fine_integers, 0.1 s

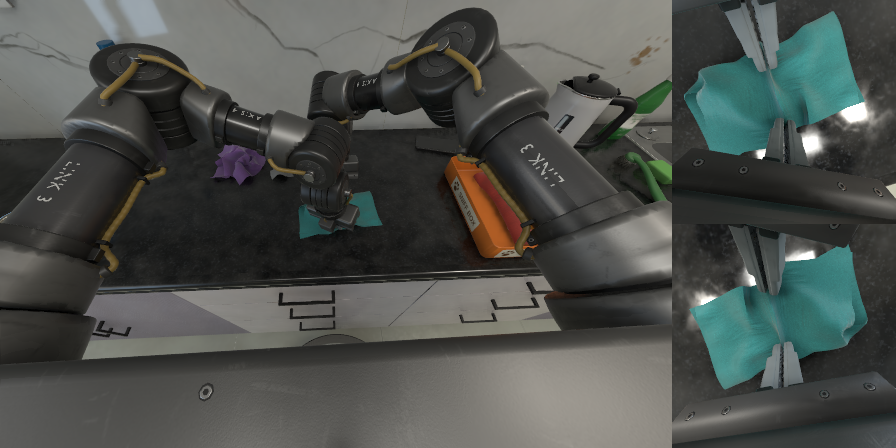R 545 -30 19, -30 0 -96, 0 100 0, 3. L 455 -28 19, 26 -14 -96, -47 -88 0, 4. Base. Head -3 56. Camera 120 -4 519, 56 -3 -83, -5 -100 0
54494,-2972,1869,-18,-28419,58,279,45515,-2784,1883,29468,-7420,4427,372,0,0,0,-536,9790

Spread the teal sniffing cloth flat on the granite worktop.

54670,-3030,3728,-120,-28425,-84,580,45359,-2766,3643,29346,-7506,4453,0,2,0,-1,-539,9789
